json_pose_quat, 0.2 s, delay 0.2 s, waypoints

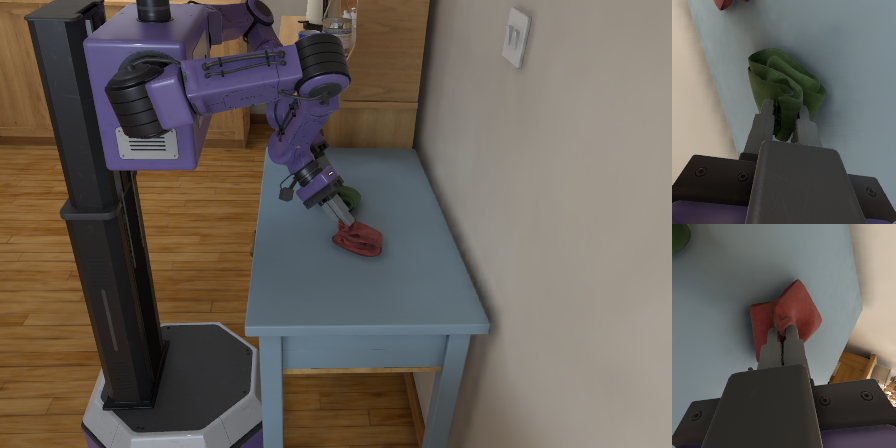R 432 -73 784, 61 -38 -70, 59 -37 72, 7. L 407 123 784, 54 -48 -70, -52 46 -72, 24. Base. Camera 297 -1147 1440, 9 85 -52, 100 -8 4
{"right": {"position": [0.432, -0.073, 0.784], "rotation": [0.340, 0.804, 0.449, 0.190], "gripper": 0.007}, "left": {"position": [0.407, 0.123, 0.784], "rotation": [0.159, -0.380, 0.839, -0.356], "gripper": 0.024}, "base": [0.000, 0.000, 0.000]}

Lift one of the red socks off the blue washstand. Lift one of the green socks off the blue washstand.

{"right": {"rotation": [0.339, 0.805, 0.448, 0.189], "gripper": 0.024}, "left": {"rotation": [0.159, -0.380, 0.839, -0.357]}}
